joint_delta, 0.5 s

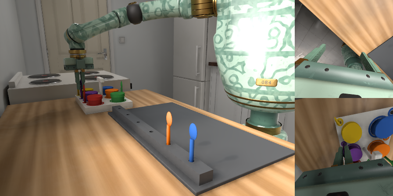R joints 84 91 -101 72 121 -81 -59, 324 -673 78, 1 0 -100, -89 46 -1, 7. L joints 78 52 -66 104 126 -127 94, 469 279 188, 0 0 -100, 0 -100 0, 110. Torso joints 367. Base. Camera 906 28 234, -82 -52 -24, -53 85 -2

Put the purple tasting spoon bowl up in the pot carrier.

R487496491499494532489515 B500500500
